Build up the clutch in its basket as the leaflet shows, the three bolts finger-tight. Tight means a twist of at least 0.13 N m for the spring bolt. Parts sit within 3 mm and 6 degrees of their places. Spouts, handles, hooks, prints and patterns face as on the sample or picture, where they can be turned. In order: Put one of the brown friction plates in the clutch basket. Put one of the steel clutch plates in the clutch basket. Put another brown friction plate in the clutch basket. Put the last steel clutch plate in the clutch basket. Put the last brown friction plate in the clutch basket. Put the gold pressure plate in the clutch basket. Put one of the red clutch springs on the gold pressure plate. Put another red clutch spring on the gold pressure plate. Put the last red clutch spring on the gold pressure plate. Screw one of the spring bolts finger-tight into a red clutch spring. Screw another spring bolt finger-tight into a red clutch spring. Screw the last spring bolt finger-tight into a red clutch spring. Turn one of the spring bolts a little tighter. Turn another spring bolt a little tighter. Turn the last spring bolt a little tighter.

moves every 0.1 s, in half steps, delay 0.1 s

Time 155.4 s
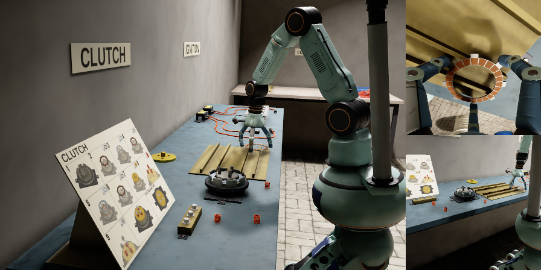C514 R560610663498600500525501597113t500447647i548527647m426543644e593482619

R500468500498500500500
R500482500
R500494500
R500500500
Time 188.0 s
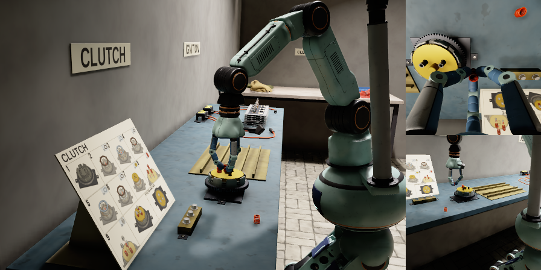C514 R523589530500600500432500426011t500487646i512507646m487507646e585483571

R522494588i485490491m517492491
R520502579
R514508563
R507518539
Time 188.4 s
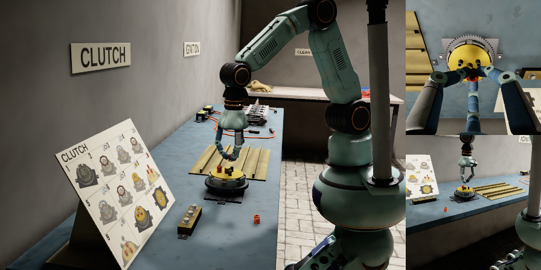C514 R528588549500600500432500426011t500487646i512506646m487507646e592477580

R504524517
R503518505
hold
hold
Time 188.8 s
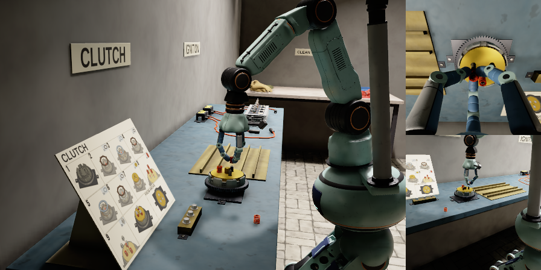C514 R529592554500600500432500426011t500487646i512506646m487507646e592477581

R500506500
R498512500
R500514500
R500514500
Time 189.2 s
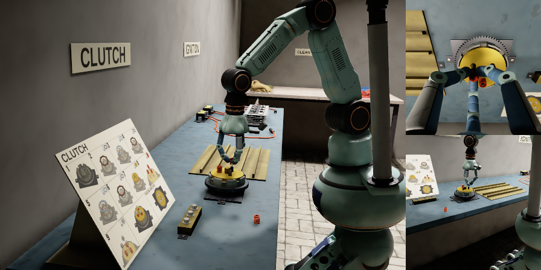C514 R529593554500600500432500426011t500487646i512506646m487507646e591478581

R500510500498500501500
hold
R500500500500500500500
R500500500
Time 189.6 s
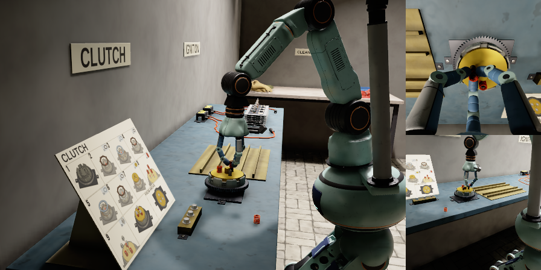C514 R529595554499600500432499426011t500487646i512506646m487507646e590478581

hold
R500506500
R500514500
R500518500
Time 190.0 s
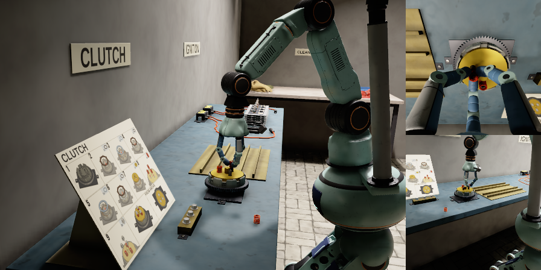C514 R529595554500600500432500426011t500487646i512506646m487507646e590478580

R500514500
R500508500
hold
hold
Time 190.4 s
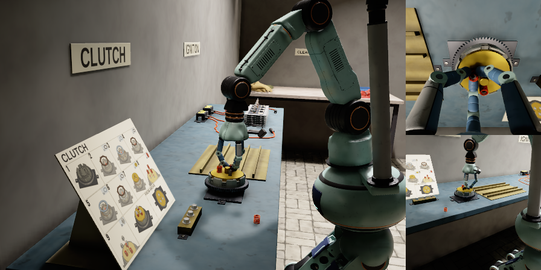C514 R529598554500600500432500426011t500487646i512506646m487507646e588479580

hold
Rt500507497i492495496m508495496
Rt500501500i499500500m501500500
Rt500498500i502501500m498501500
Rt500496500i504502500m497502500
Rt500491499i507504499m493504499
Rt500491500
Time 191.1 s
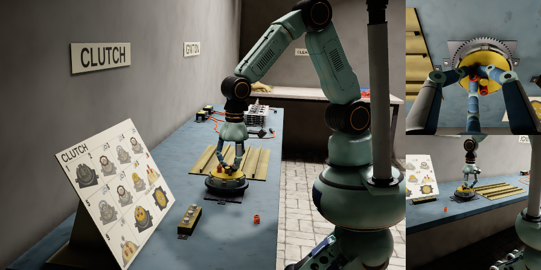C514 R529598554500600500432500426020t500483646i516509647m484509647e588479580

Rt500494500m496502500
hold
R500490500
R500474500
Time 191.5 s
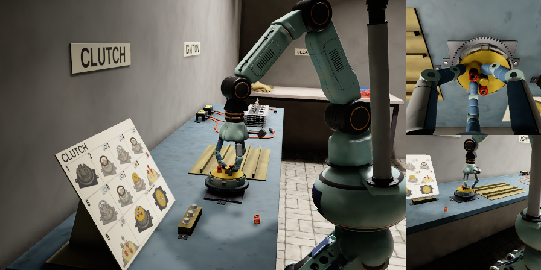C514 R529598554500600500432500426030t500477646i520511646m480512646e588479580

R504464484
R509464455
R514476425
R519490404
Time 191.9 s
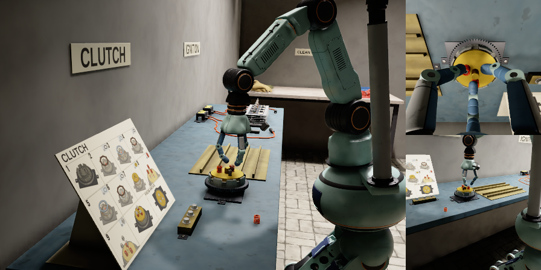C514 R530591548499600500432500426030t500477646i520511646m480511646e592478580

R521500394
R520500392
R520502392
R521502396
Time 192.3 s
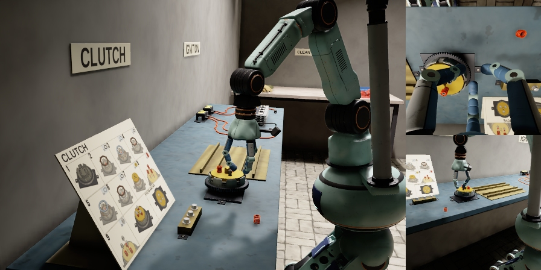C514 R534590525499600500432500426030t500477646i520511646m480511646e590480571

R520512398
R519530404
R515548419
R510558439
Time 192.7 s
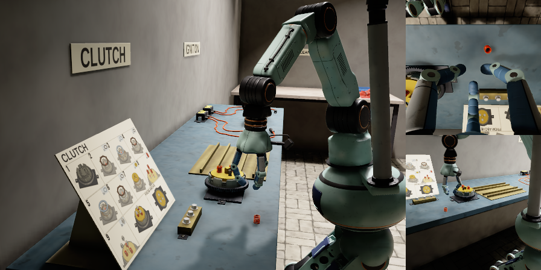C514 R539595503500600500432500426030t500477646i520511646m480511646e587485559

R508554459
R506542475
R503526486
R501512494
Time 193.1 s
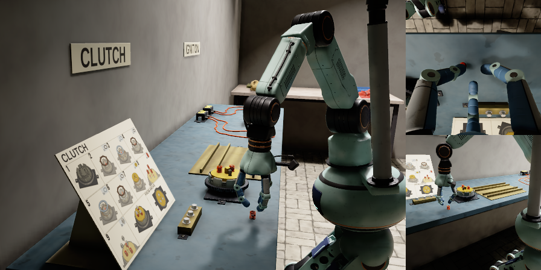C514 R540605495500600500432500426030t500477646i520511646m480511646e582492550

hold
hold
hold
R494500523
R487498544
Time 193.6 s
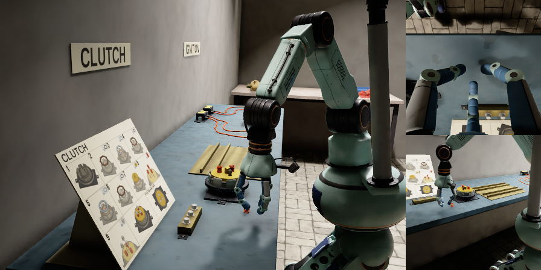C514 R540606494500600500432500426030t500477646i520511646m480511646e582492549

R484498560
R483500562
R486500552
R489498538
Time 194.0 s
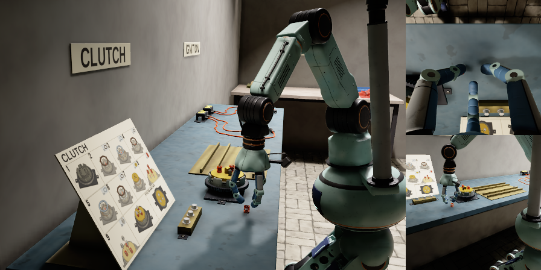C514 R537606506500600499432499426030t500477646i520511646m480511646e582489556

R495500519
R499502506502500500500
hold
hold
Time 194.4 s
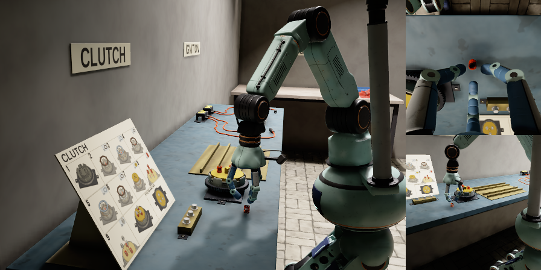C514 R536606511500600500432500426030t500477646i520511646m480511646e582488558

R502518500
R503536503
R503538503
R502528500
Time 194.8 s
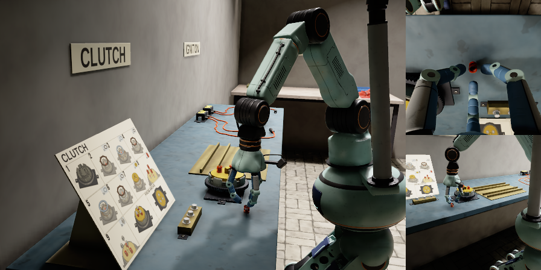C514 R536611511500600500432500426030t500477646i520511646m480511646e580491557

R502516500
hold
hold
hold
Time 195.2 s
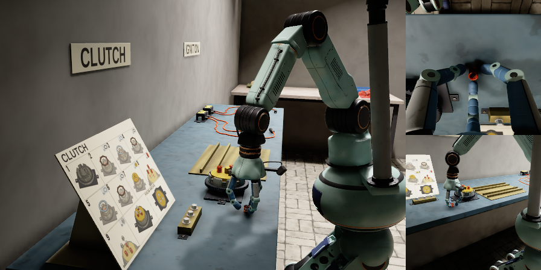C514 R536614511500600500432500426030t500477646i520511646m480511646e579491556

Rt500505500i496498500m504498500
hold
Rt500505500m504498500
Rt500505500i496498500m504498500
Rt500505500i496498500m504498500
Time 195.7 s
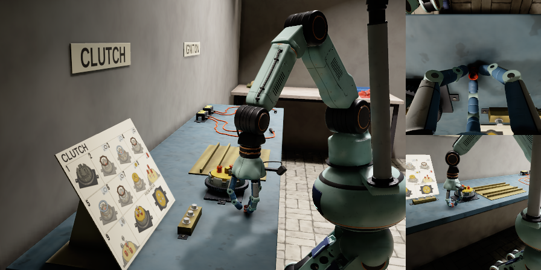C514 R536614511500600500432500426022t500482646i517509646m484510647e579491556

Rt500505500m504498500
Rt500505500i496498500m504497500
Rt500501500i499500500m501499500
Rt500504498i494496497m507496497
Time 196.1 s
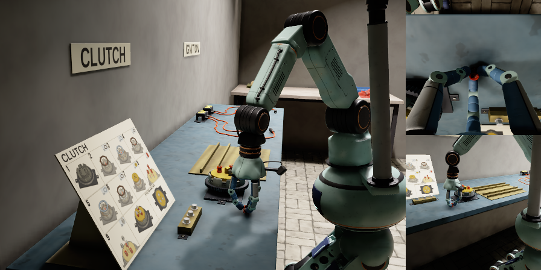C514 R536614511500600500432500426014t500486647i514508647m486508647e579491556

Rt500509495i488493493m513493492
Rt500513493i484490490m517490489
Ri485491491m516491490
Rm515492491
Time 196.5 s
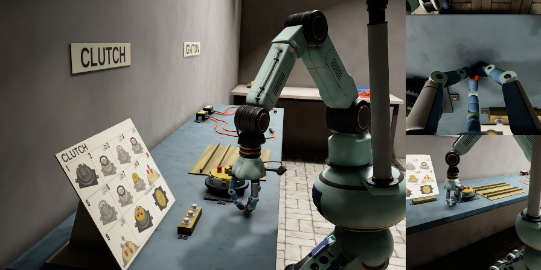C514 R536614511500600500432500426011t500487646i513507646m488507646e579491556

hold
R500492500
R500480500
R500472500
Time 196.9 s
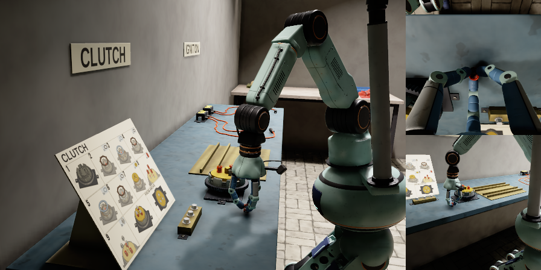C514 R536612512500600500432500426011t500487646i513507646m488507646e579491556

R500472500
R500480500500500498500
hold
hold
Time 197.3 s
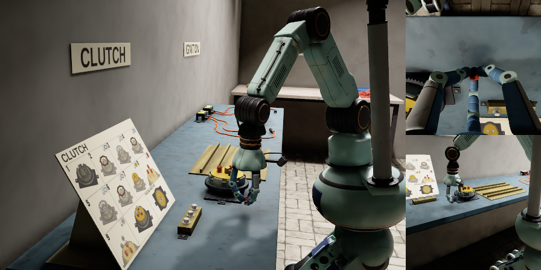C514 R536607512500600500432500426011t500487646i513507646m488507646e581489558

hold
R495484511
R492464525
R489446537
